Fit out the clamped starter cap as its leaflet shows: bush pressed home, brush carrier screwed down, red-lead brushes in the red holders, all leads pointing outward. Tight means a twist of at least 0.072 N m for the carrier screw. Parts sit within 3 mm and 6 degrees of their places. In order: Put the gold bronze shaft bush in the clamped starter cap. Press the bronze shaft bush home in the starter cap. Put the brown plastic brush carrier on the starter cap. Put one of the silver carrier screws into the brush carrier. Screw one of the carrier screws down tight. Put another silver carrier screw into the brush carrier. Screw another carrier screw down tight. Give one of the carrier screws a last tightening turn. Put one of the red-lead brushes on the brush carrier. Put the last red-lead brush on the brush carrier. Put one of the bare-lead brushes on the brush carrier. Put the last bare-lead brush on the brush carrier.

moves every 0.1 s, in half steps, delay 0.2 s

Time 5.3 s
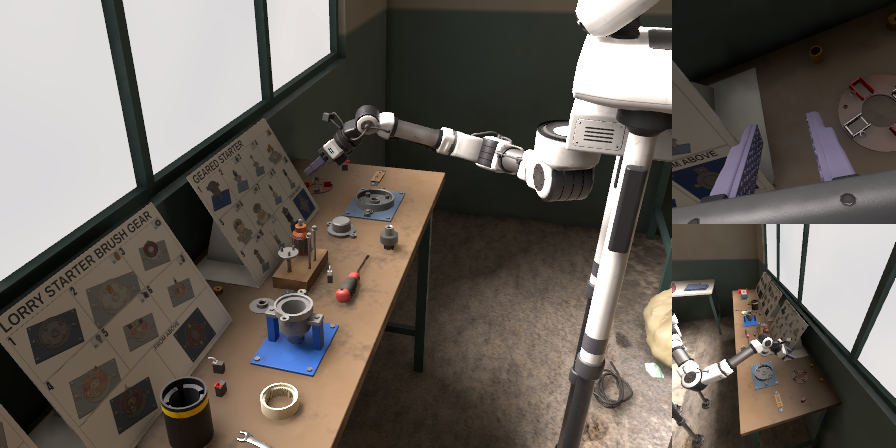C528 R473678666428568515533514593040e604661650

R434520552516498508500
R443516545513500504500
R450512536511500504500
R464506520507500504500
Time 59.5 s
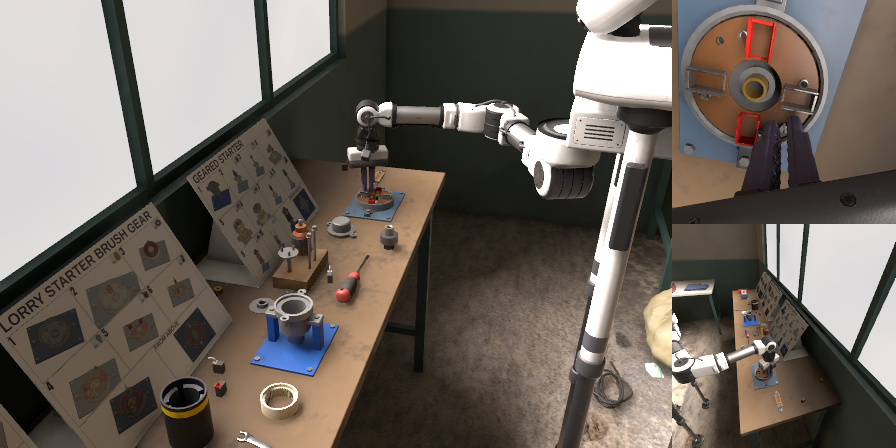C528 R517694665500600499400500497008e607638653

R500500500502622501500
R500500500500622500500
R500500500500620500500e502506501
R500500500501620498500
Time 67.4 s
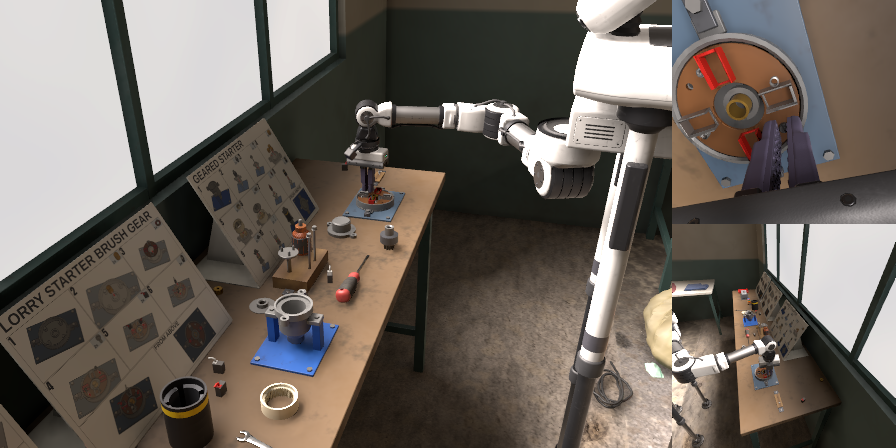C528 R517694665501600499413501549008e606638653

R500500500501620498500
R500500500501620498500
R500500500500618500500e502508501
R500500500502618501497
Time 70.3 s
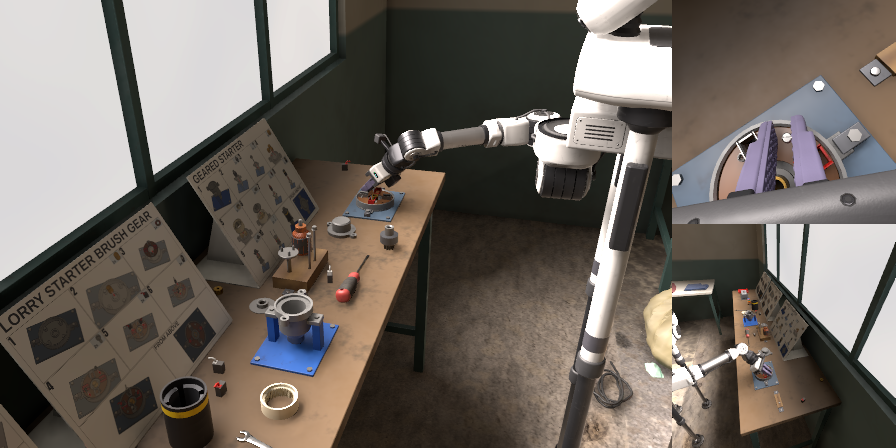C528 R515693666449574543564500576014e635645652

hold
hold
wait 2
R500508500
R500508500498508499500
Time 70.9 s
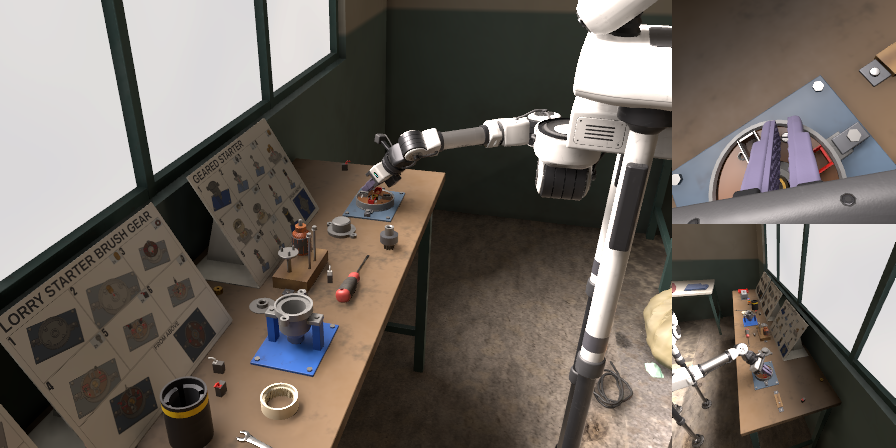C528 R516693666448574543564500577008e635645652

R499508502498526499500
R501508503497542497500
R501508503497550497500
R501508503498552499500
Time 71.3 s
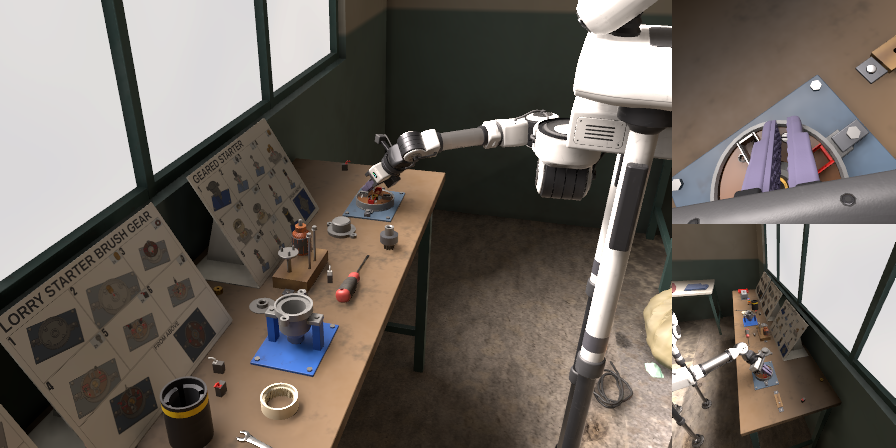C528 R516693666452574547570500571008e633646652

R501508503498552499500
R501508503498552499500
R502508501498552499500
R502508501499552497500e430486496
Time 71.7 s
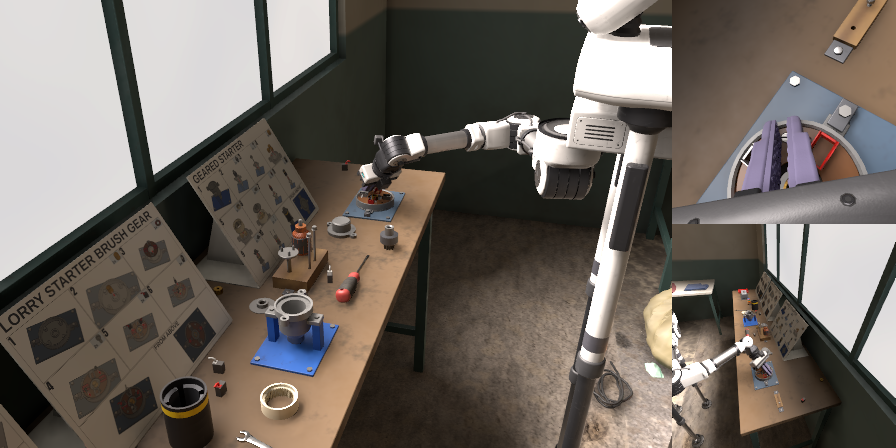C528 R516693666472575560591500542008e620647653

R500506500499550497500e426456495
R500506500498544499500e437454492
R500506500500528500500
hold
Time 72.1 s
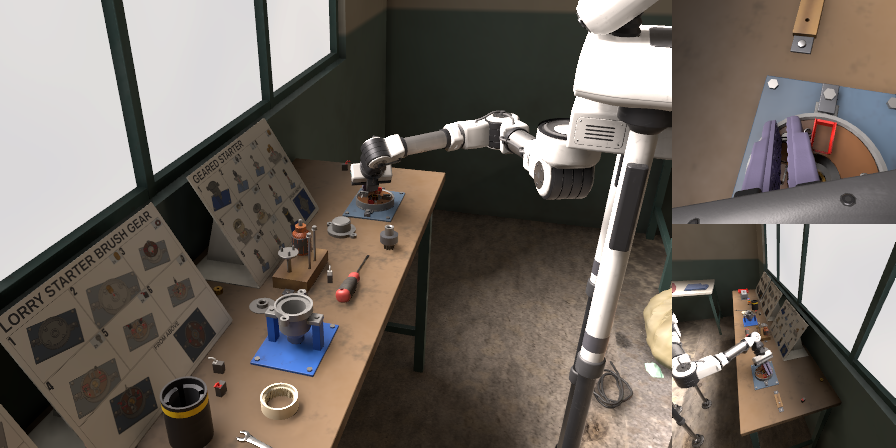C528 R517693666496575566600499506008e606644653

hold
hold
R500502500500500500500
hold
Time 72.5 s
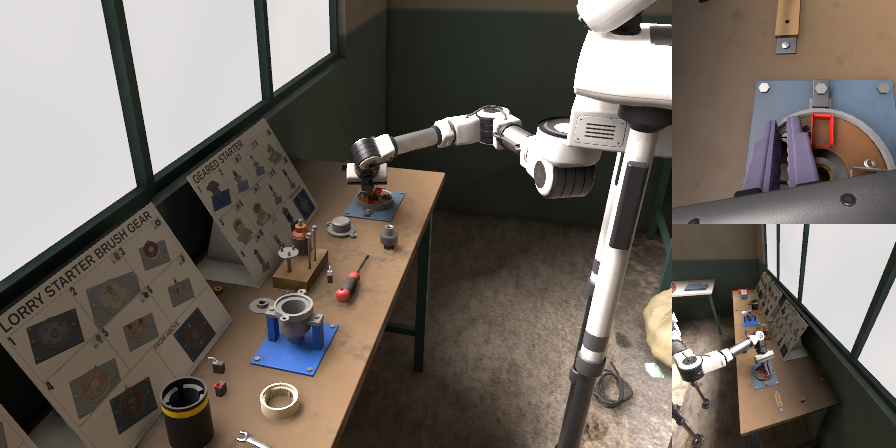C528 R517693666504574567600500494008e601641652

hold
hold
R500500500500500500500
hold
hold
hold
R500500500500500500510
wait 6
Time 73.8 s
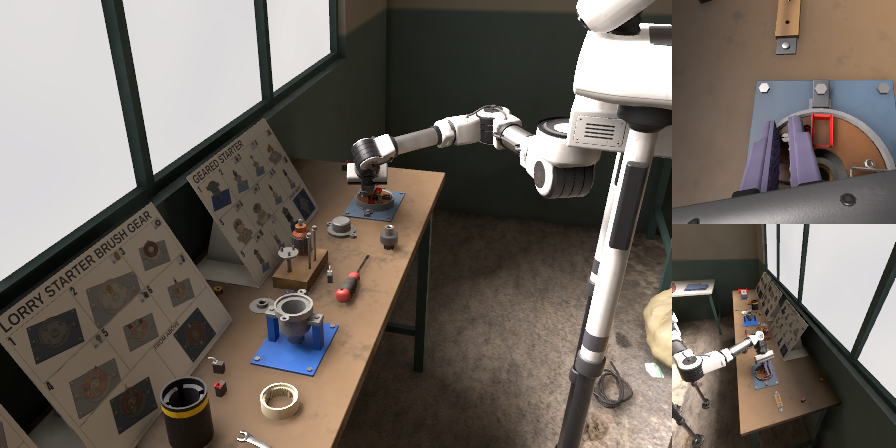C528 R518693666505574567600499494015e602641652

R496496501
R493488502497500501500e496480501
R493478502e496466499
R497474501e496466499
R500484500e498480499
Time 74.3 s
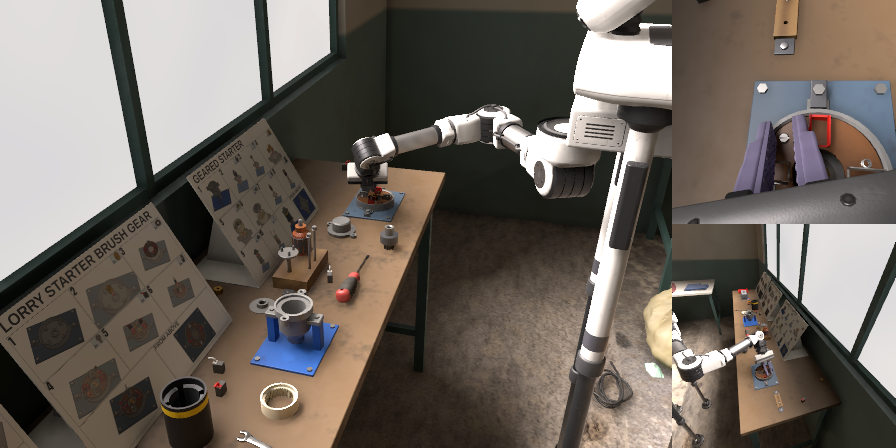C528 R517693666505575566600499494018e601639652

Re498492499
R500500500
hold
hold
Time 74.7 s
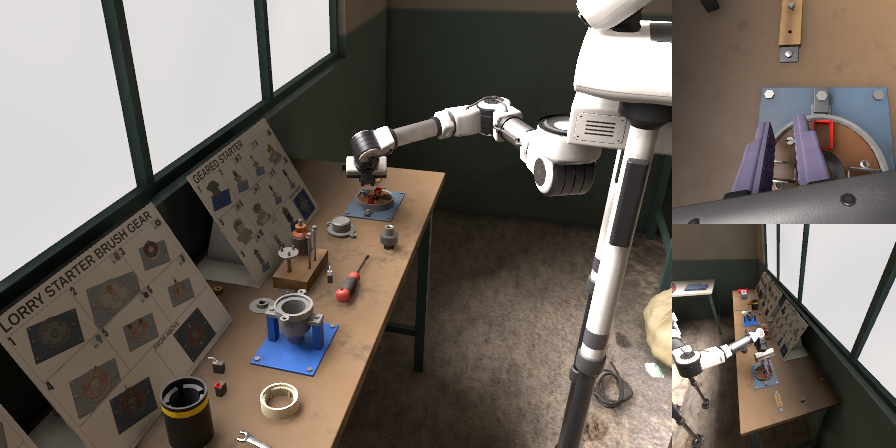C528 R517689667504575566600500494018e601634652

hold
R497504501500472500496
R497506503500446500500
R499506502500434500500
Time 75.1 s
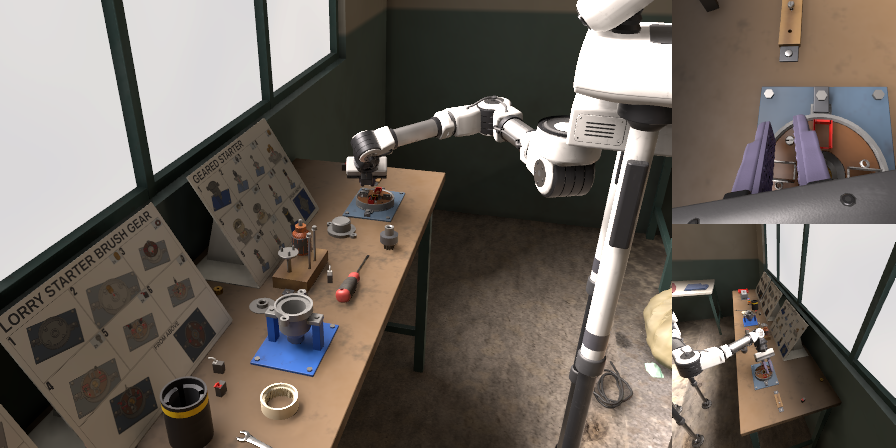C528 R517689667504575566600500494018e601634652

R498508499500432500500
R496510499500432500500
R497508497500432500500
R499508497499438502500
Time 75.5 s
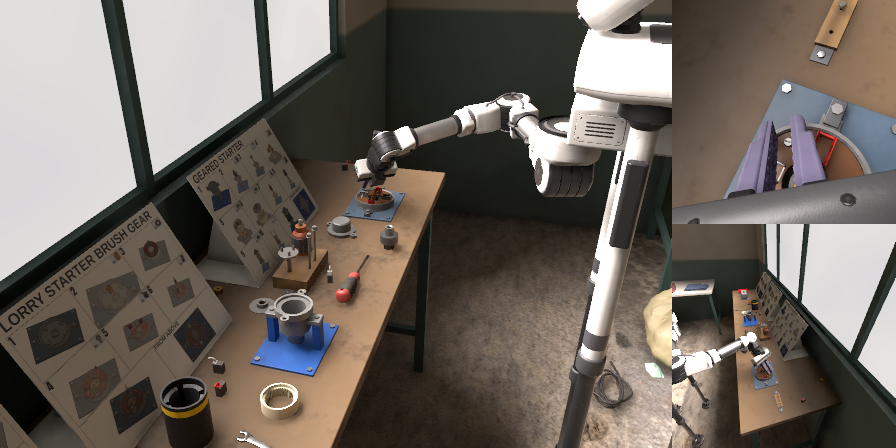C528 R516690667476575562593500536014e617633654

R499510497499446502500
R499514497499466502500
R501518498
hold
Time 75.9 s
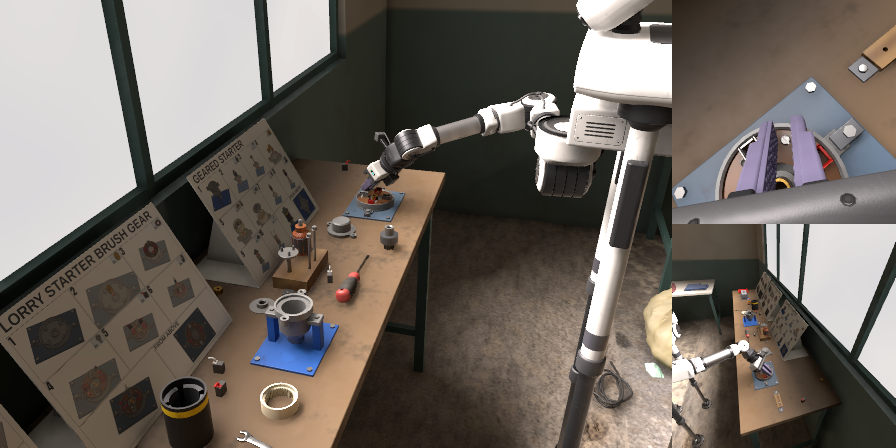C528 R516692666452575546569500573014e632633653

hold
hold
R499510502498502499486
hold
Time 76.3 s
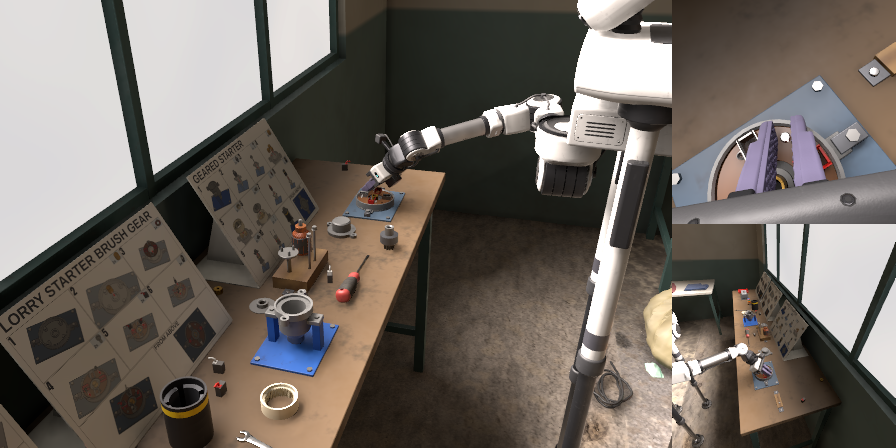C528 R516693666448574543564500577014e635634652

hold
hold
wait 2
R501510503499504497500
R501510503499522497500e473500504
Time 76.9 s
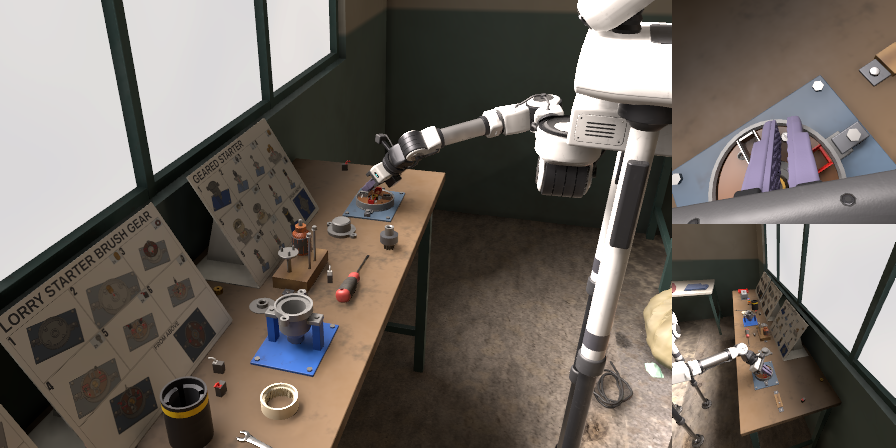C528 R516693666448574543564501577008e634634652

R503510505499540497500e454506506
R503510505498550499500e441510506
R503510503498554499500
R503510503498554499500
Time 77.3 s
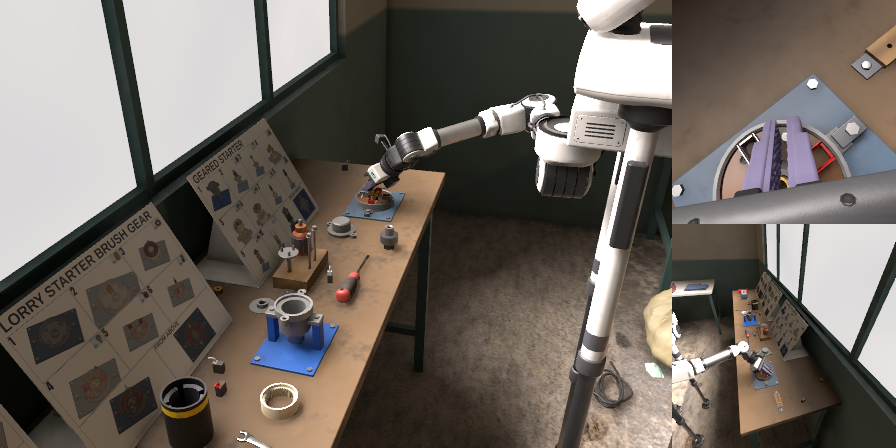C528 R516693666455574550574500567008e630634653

R503508503498554499500
R503508503498552499500
R503508503498552499500
R503508503498554499500
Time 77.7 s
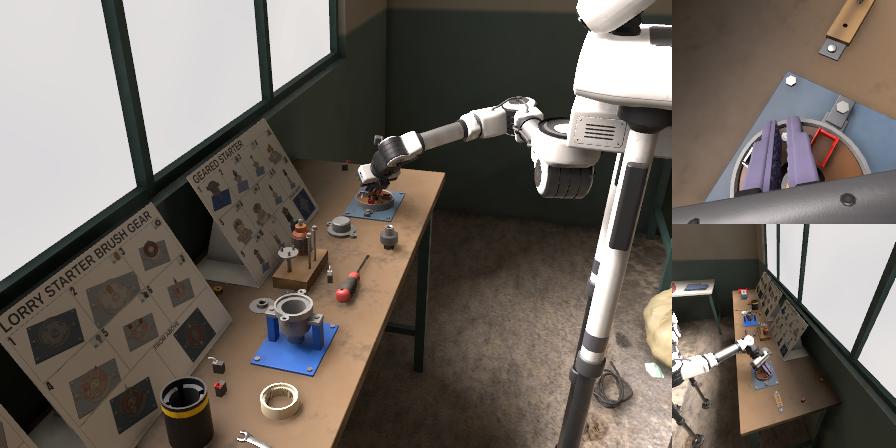C528 R516693666476574562593500536008e617636654

R504508501500550500500
R504508501500532500500
hold
hold
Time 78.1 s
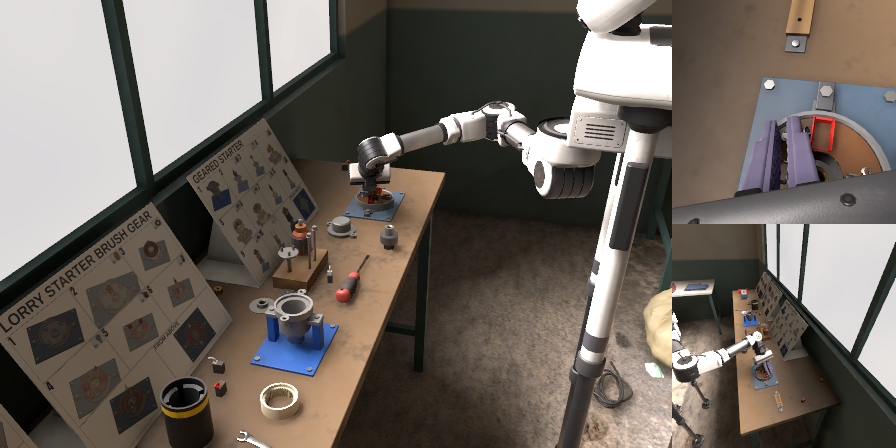C528 R517693666500575567600500500008e604639652

R500500500500500500500
hold
hold
hold
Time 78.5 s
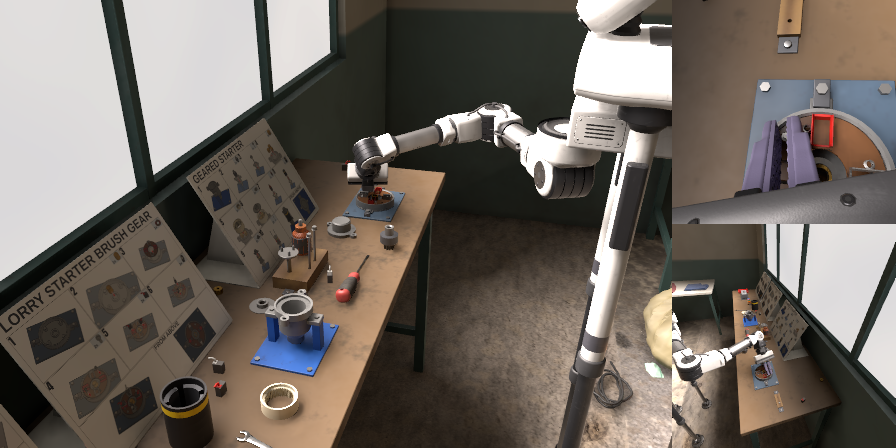C528 R517693666503575567600500496008e602639652

R500500500500500500511
hold
hold
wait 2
R497496501500502500500
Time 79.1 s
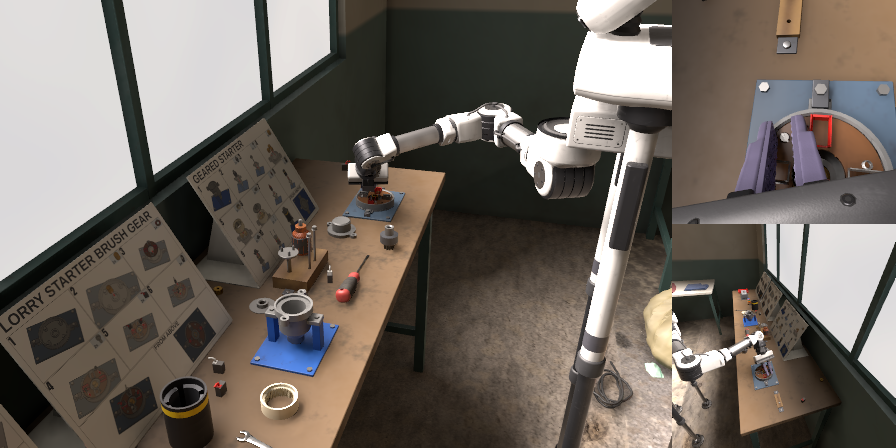C528 R517693666503575567600500496014e602639652

R497490501
R497480503499502502500
R497472503e497452497
R500480500
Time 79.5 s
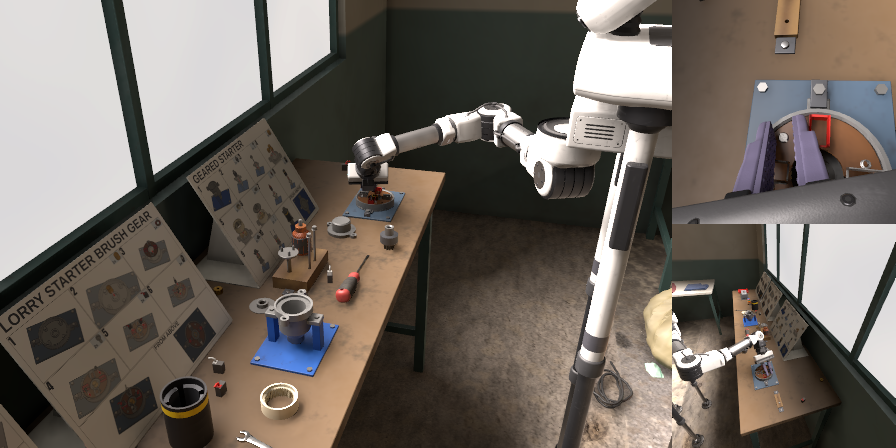C528 R518693666504575566600499495016e602639652

hold
hold
hold
hold
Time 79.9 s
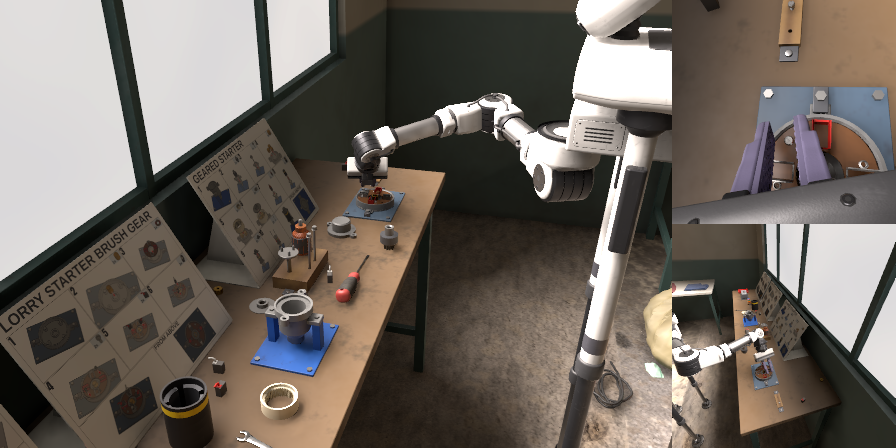C528 R517689666503575566600500495019e602632652

hold
R510488514499492496504
R522474530498484493500
R534462551496474488500
R539462567492466480500
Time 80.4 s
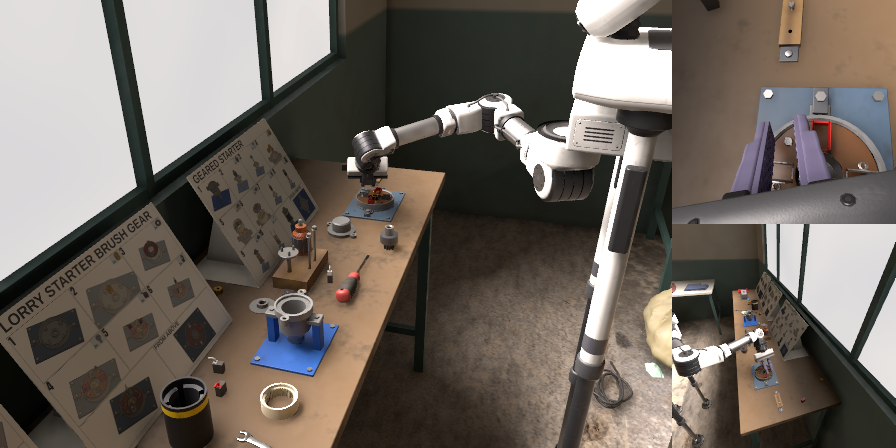C528 R518689667503575566600499497019e603632652

R543472588485454470500
R544484603475446462500
R540498608468438458500
R534510602464432457500
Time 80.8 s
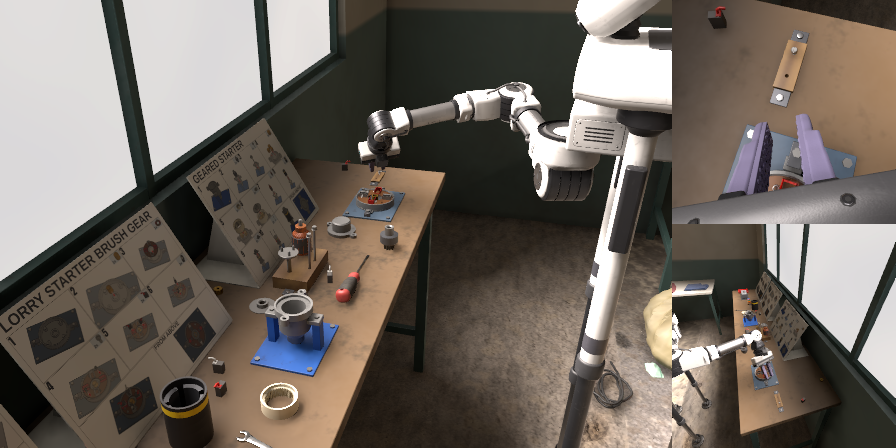C528 R524682678499578563598488516023e616625653

R522520587461428460500
R512526573459426465500
R500530552459422472500
R489532532461420479500
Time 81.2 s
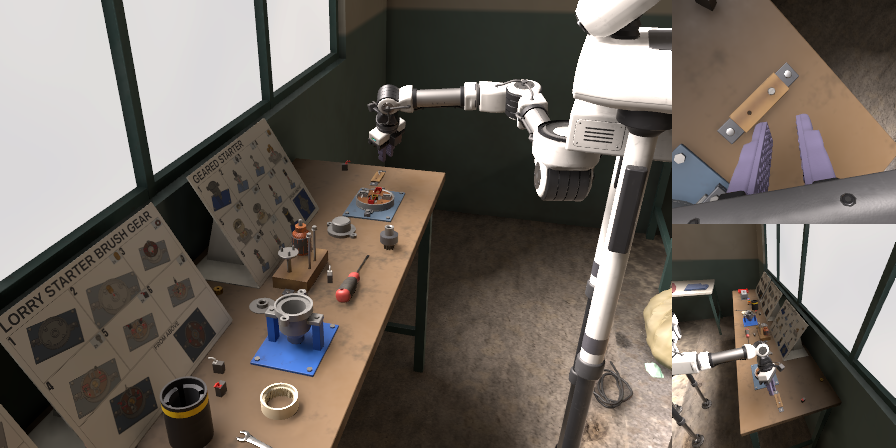C528 R532683702501592538568472567023e618624653

R477530507461418489500
R470528490465424497500
R478518489479452501500
hold
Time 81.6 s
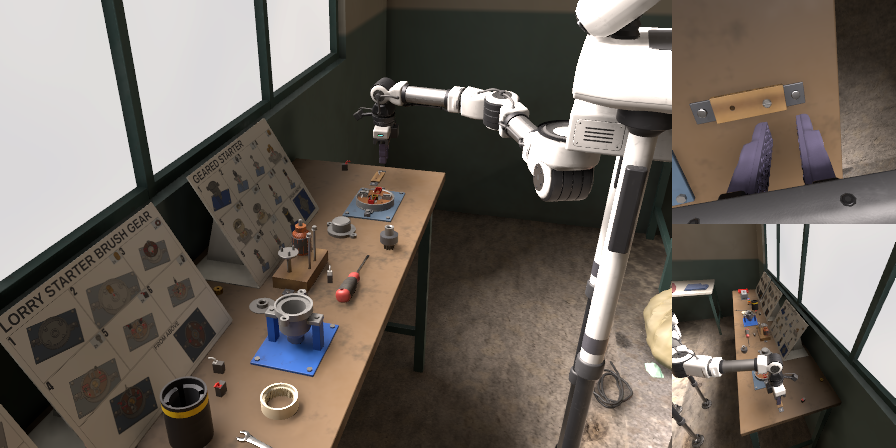C528 R530689709501600509516491598023e604631652

hold
hold
hold
hold
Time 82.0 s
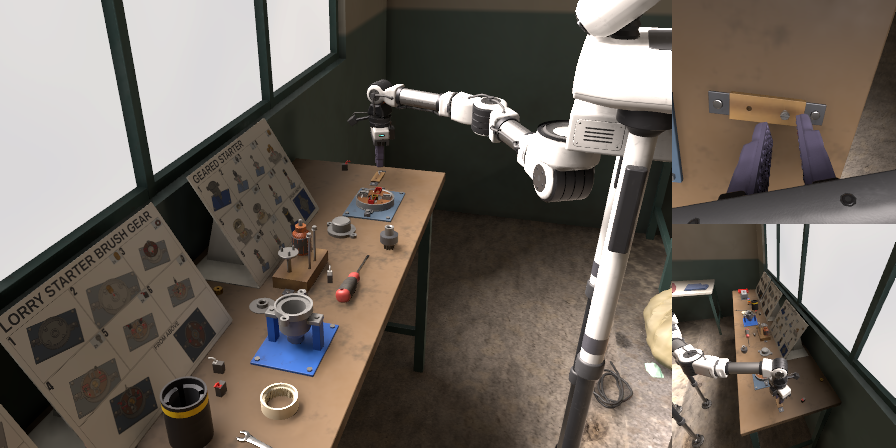C528 R528692708500600500495500600023e598634651

R499516502501466498500
R499532502501436498500
R497536501500450500500
R498526499
R500514500
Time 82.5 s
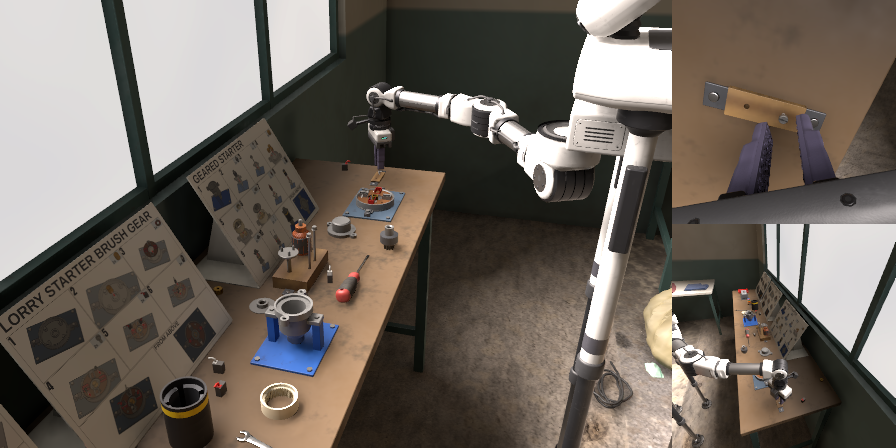C528 R527695708500600500473500596023e597636651

R500506500500500500500
hold
hold
R500500500500500500496
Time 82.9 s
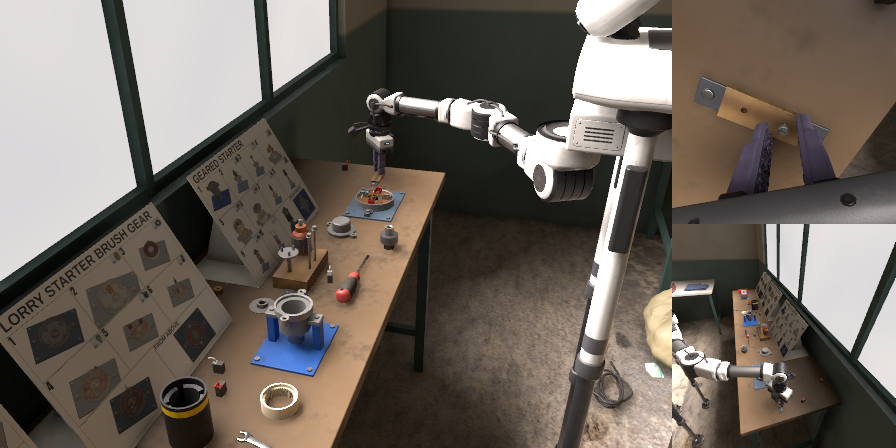C528 R527698708500600500465500594023e598638651

hold
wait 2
R501500498500500500496
hold
R500500500500500500496
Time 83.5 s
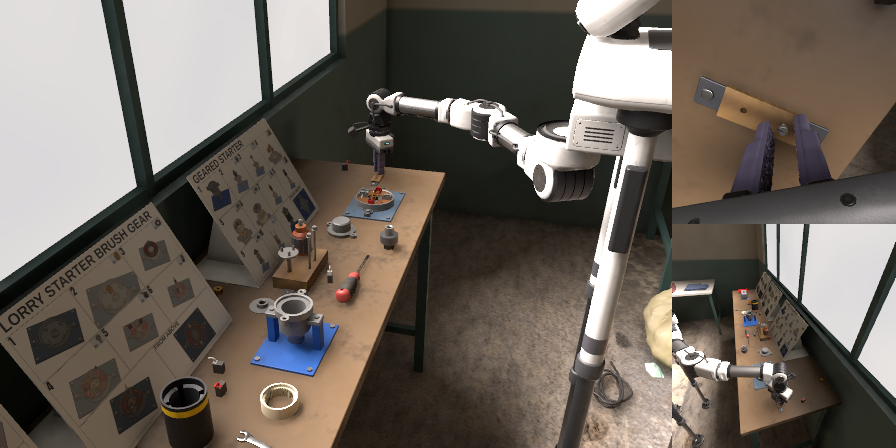C528 R527698708500600500465500594019e598638651

hold
R500500500500500500497
hold
R500496500
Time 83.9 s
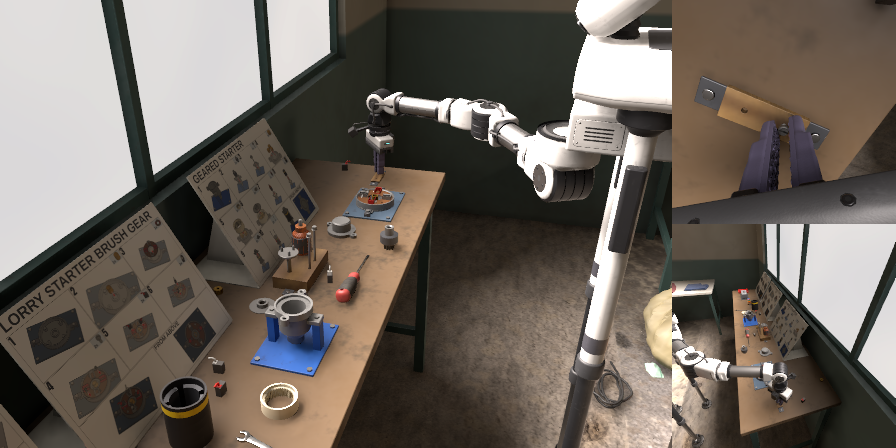C528 R527698708500600500465500594011e598638651

R500480500
R501460498500496500497
R501444484500474500500
R501438465500448500500
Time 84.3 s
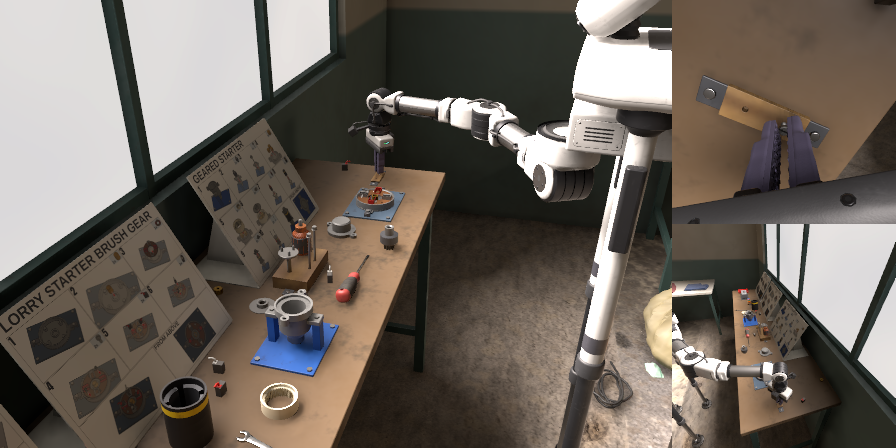C528 R527697708500600500465500594008e598637651

R500444443501424498500
R500452429501410498500
R498462417501404498500
R495472412499404497500e535490503
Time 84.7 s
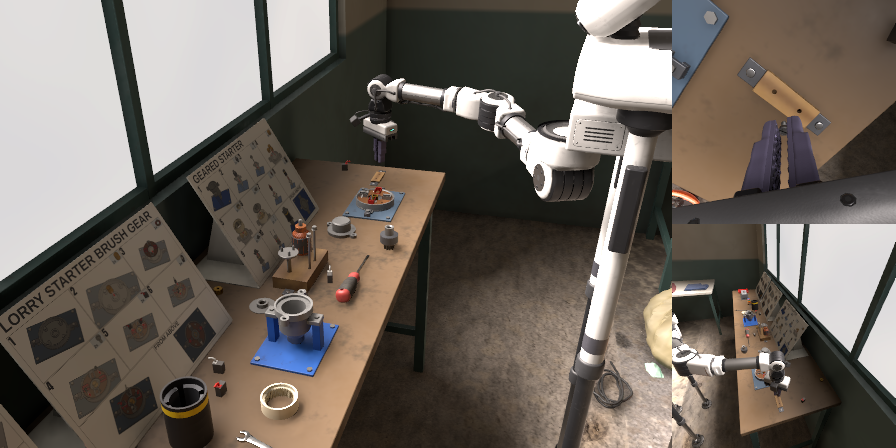C528 R528685701500600501436499577008e604630652

R493486407499404496500e527500502
R493496407499404496500
R493502407499404497500
R495508408497404497500
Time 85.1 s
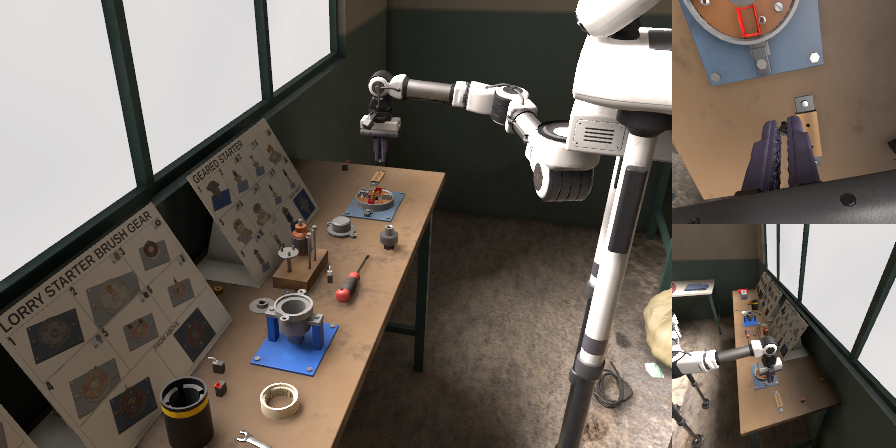C528 R527679683501600502402500518008e612628653

R493516411497402497500
R496520417497402497500
R499524426496404499500
R503524434496406499500
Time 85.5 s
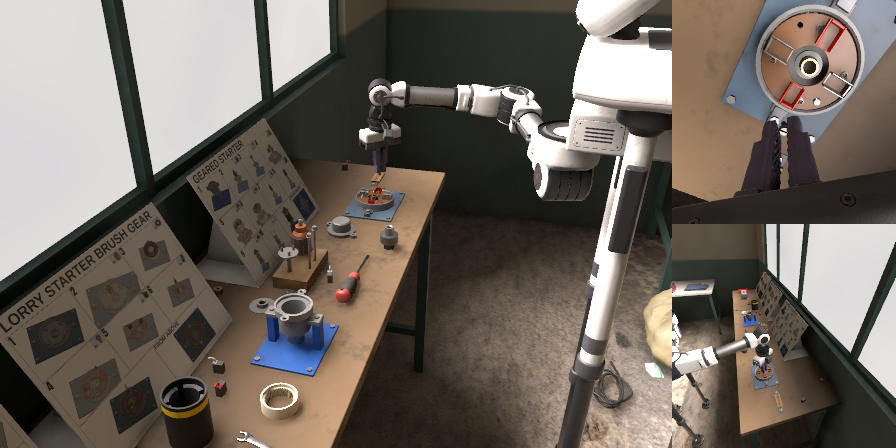C528 R526680664501600502414502449008e615629653

R504524442496408501500
R505522453496418501500
R504514474497450501500
R503506490498482499500
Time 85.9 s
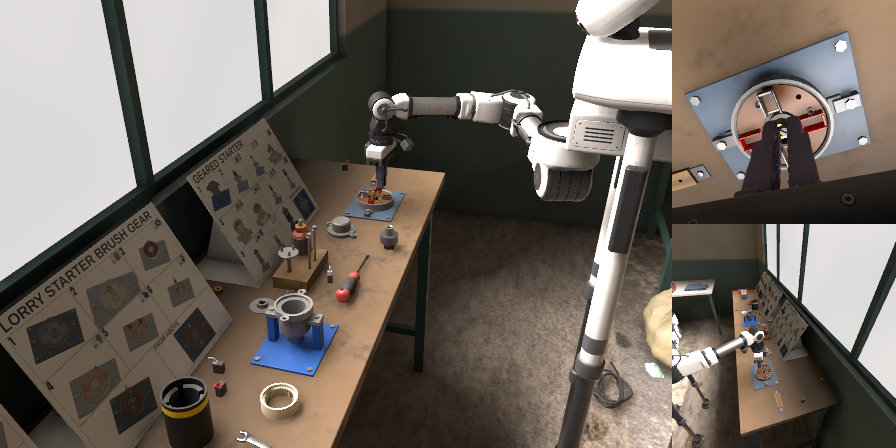C528 R526685650500600500466501406008e616632653

hold
hold
R497508501500500500500
R498514499
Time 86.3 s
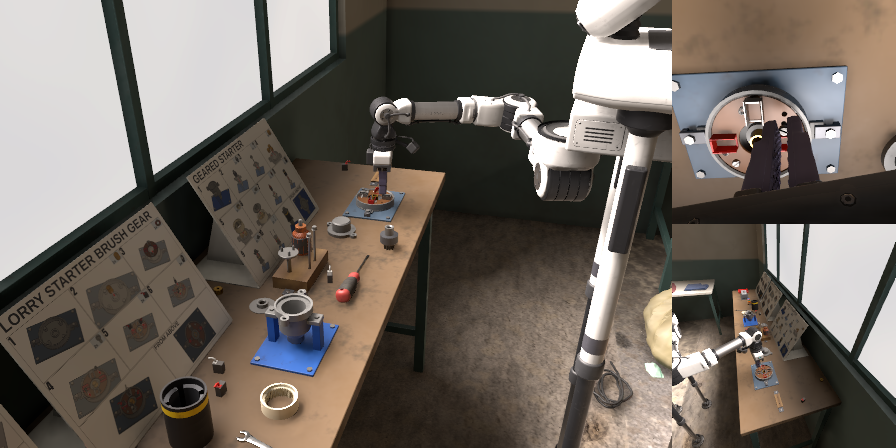C528 R527687647500600499488499401008e617634654

R498518499
R498518499
R498516499
R500514500
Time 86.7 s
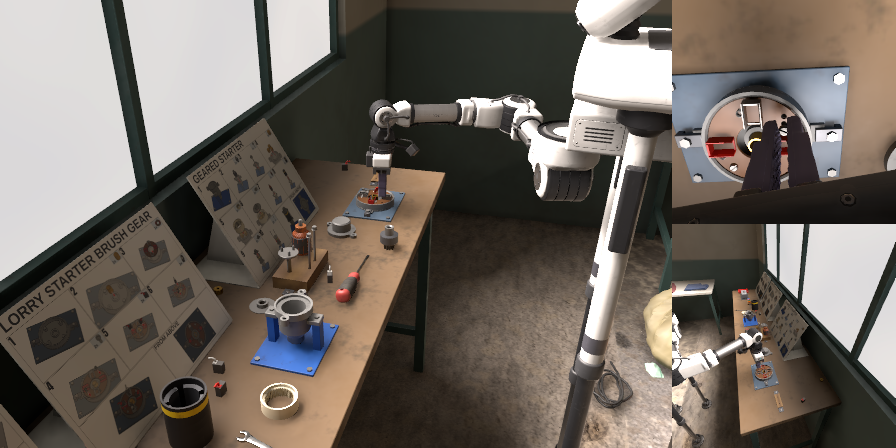C528 R527689647500600499488499401008e617635654

R500512500
R500512500
R500512500
R500514500
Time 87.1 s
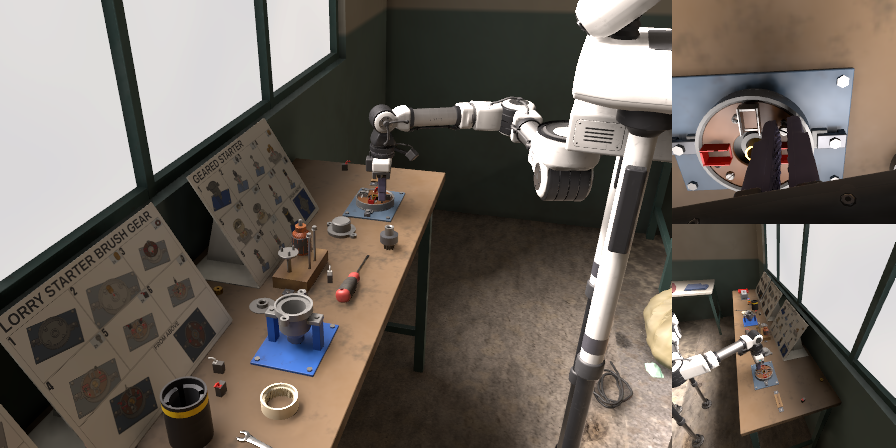C528 R526692647500600499488499401008e617637654

R500514500500500500500
hold
hold
R500490500
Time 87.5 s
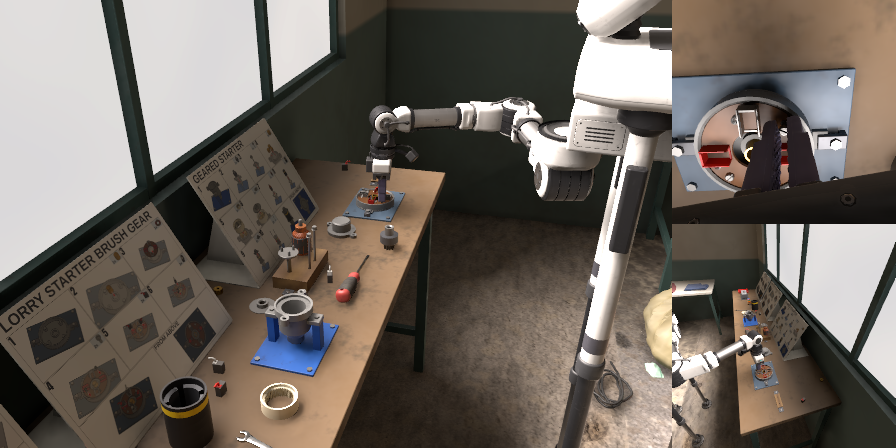C528 R526693647499600500488499401008e617637654

R500468500
R500468500
R500484500
hold
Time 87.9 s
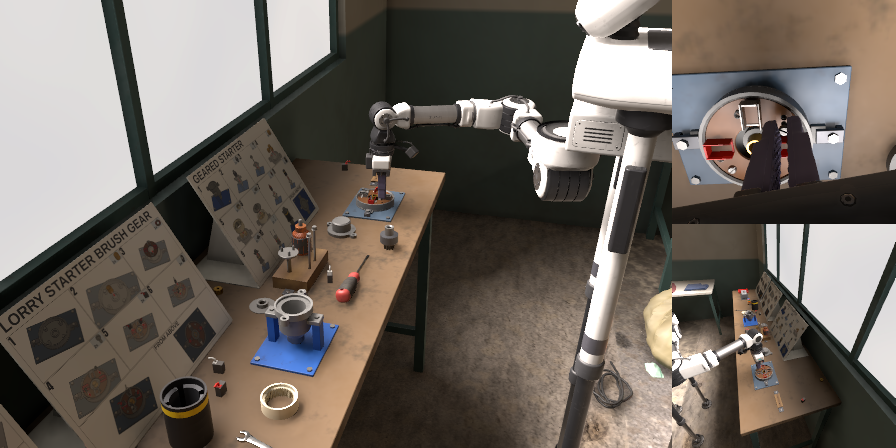C528 R526689647500600499488499401008e617635654

hold
R502510501
R503518499
R500520500
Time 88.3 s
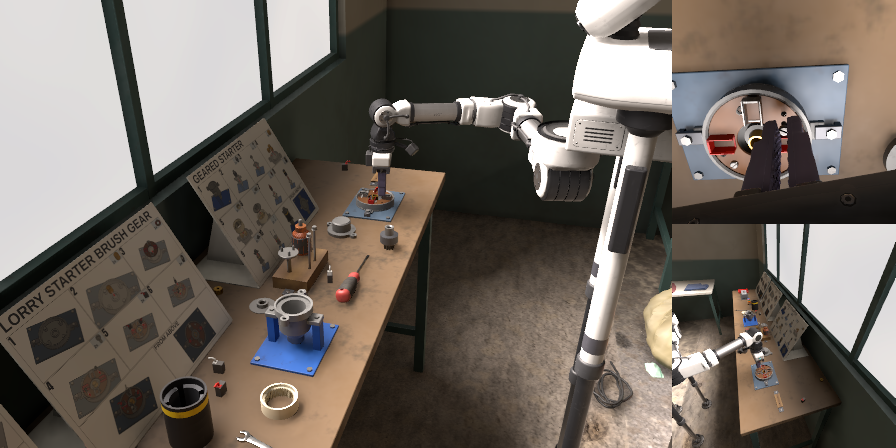C528 R526688647500600499488499401008e617634654

R500516500
R500514500
R502512501
R500512500
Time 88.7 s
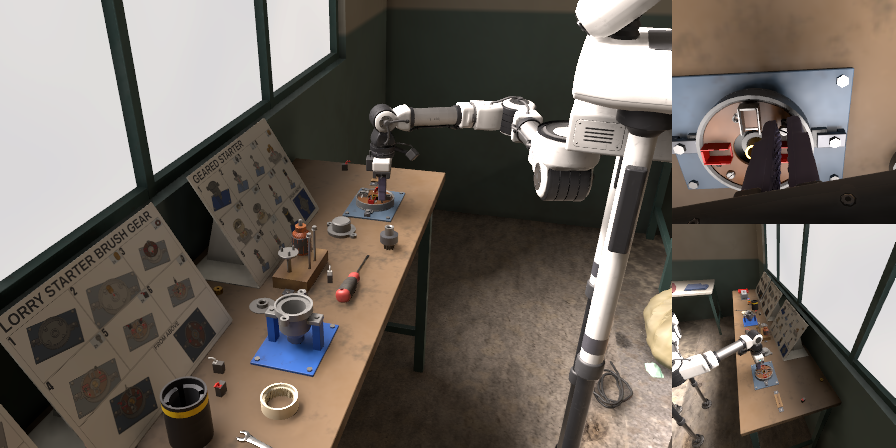C528 R526692646500600499488499401008e617636654

R500512500
R500508500
hold
hold
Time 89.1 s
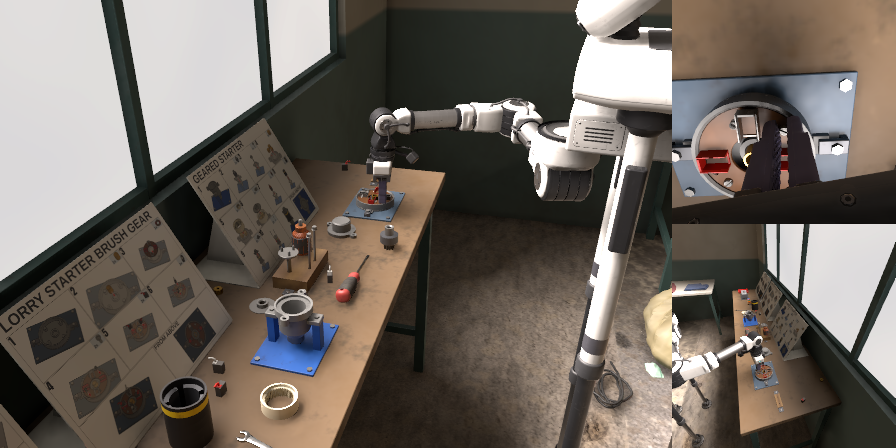C528 R527694646500600499488499401008e617637654

R499504502500548500500e500506500
R497504501500598500500
R497504501500620500500
R499504502502622501500
R499504502502622501500e502504501
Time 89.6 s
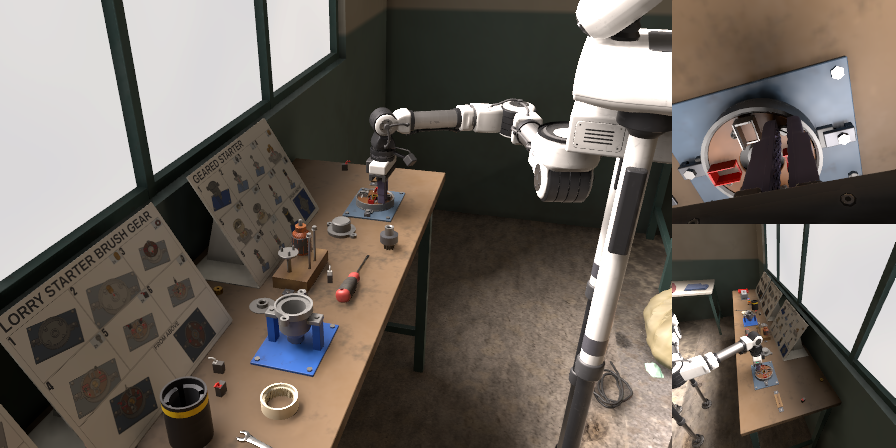C528 R527694646500600499456499410008e617638654

R499504504499622502500
R499504504499622502500
R499504504500622500500
R499504504502624501500
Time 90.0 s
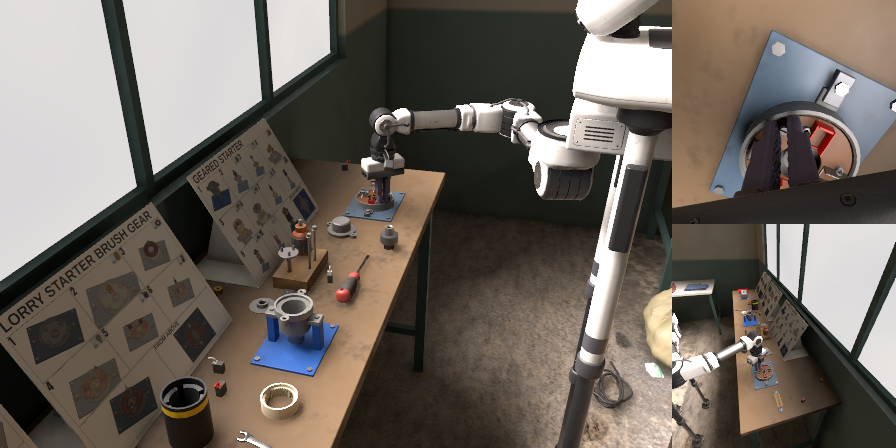C528 R527694646500600499403499476008e617638654

R499502502502624501500
R499502502500622500500
R499502502500622500500
R499502502502622501500
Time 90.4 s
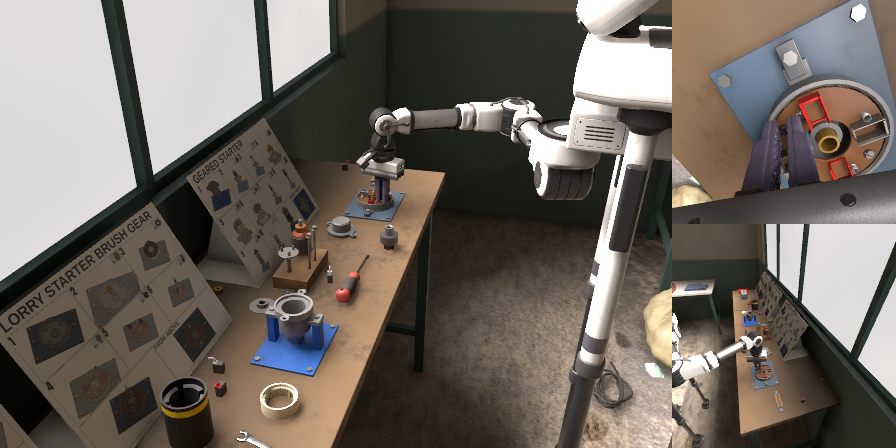C528 R526694646500600499419500559008e617636654

R501502503502622501500
R501502503500622500500
R499502502500622500500e498498499
R499502502500620500500
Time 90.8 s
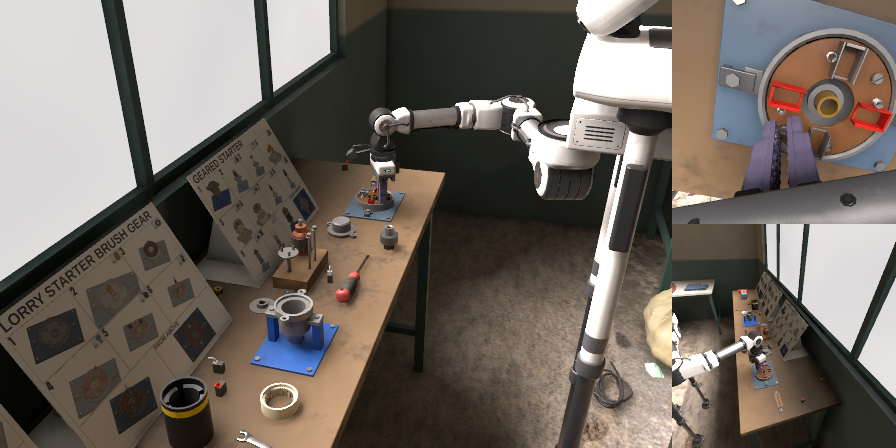C528 R526694646500600499494501600008e617635654

R499502502502620501500
R499502502502622501500
R499502502500622500500e500496500
R499502502500622500500
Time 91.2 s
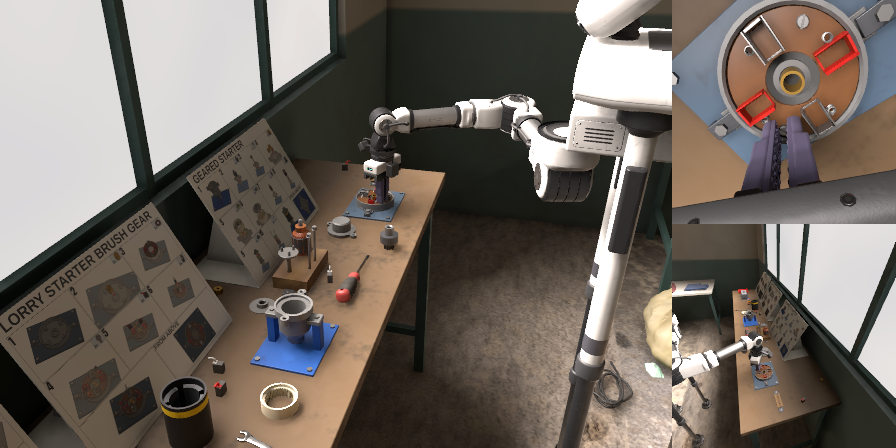C528 R526694647500600499573501568008e617634654

R499502502500620500500
R497502501500620500500
R497502501500622500500e498494499
R497502501502622501500
